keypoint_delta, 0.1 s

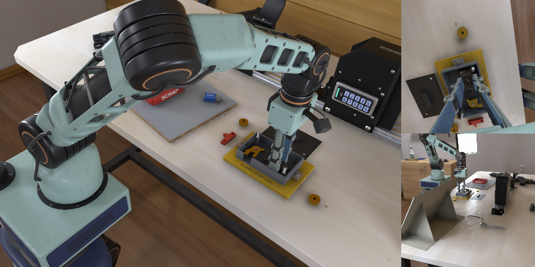R 210 643 616, 0 100 1, -65 0 -76, 23. Base. Camera 697, 2 68 73, 100 -4 0

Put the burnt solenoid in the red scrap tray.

R500486500485500483515500517 B500500500
